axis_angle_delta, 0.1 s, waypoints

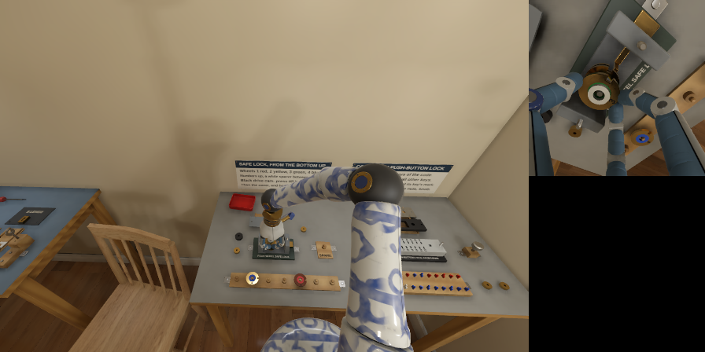R 496 144 64, 0 0 -100, -99 -11 0, 30, tips 0 -50 147, 8 5 146, -9 4 146. Base. Camera 25 154 805, 77 3 -64, 4 -100 0

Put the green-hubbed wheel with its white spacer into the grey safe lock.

position: 0.0 0.0 -0.3; rotation: 0.06 -0.87 -0.49 0.2; gripper: 1.5; thumb: 0.0 1.1 -0.1; index: -0.3 -0.7 -0.3; middle: 0.3 -0.7 -0.3
base: 0.0 0.0 0.0
